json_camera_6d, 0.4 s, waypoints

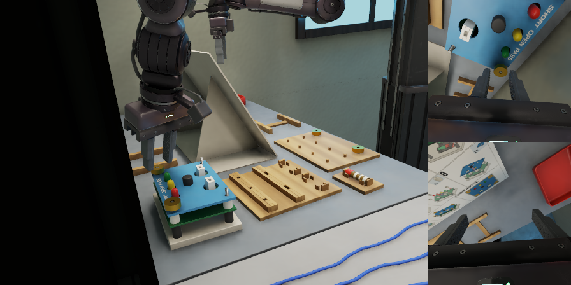R 25 -275 1023, 9 93 36, 10 -37 92, 110. L -104 31 588, -14 81 57, -73 31 -62, 32. Base. Camera 322, -9 -93 -36
{"right": {"position": [0.025, -0.275, 1.023], "rotation": [-0.990, 0.048, 0.131, 0.104, -0.366, 0.925], "gripper": 0.110}, "left": {"position": [-0.104, 0.031, 0.588], "rotation": [0.674, 0.500, -0.544, -0.726, 0.308, -0.616], "gripper": 0.032}, "base": [0.000, 0.000, 0.000]}

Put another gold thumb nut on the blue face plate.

{"right": {"position": [0.026, -0.275, 1.023], "rotation": [-0.990, 0.048, 0.131, 0.104, -0.366, 0.925], "gripper": 0.110}, "left": {"position": [0.041, 0.009, 0.609], "rotation": [0.887, 0.274, -0.373, -0.454, 0.361, -0.814], "gripper": 0.036}, "base": [0.000, 0.000, 0.000]}
